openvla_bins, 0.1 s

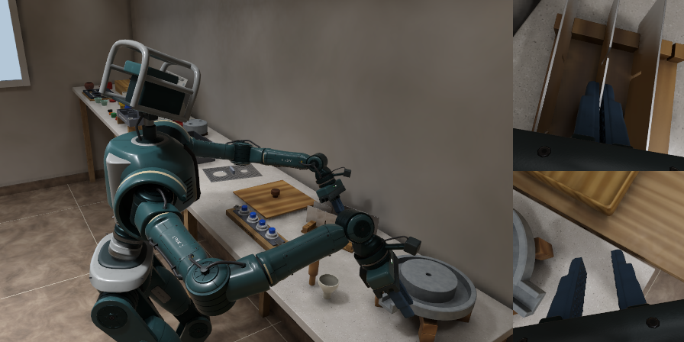R 310 278 867, 56 81 17, -27 37 -89, 27. L 306 157 1490, 43 90 -1, -62 28 -73, 2. Base. Camera 777, 4 -92 -39

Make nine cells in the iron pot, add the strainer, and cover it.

128 128 128 128 128 128 62 128 119 124 128 128 128 0 128 128 128
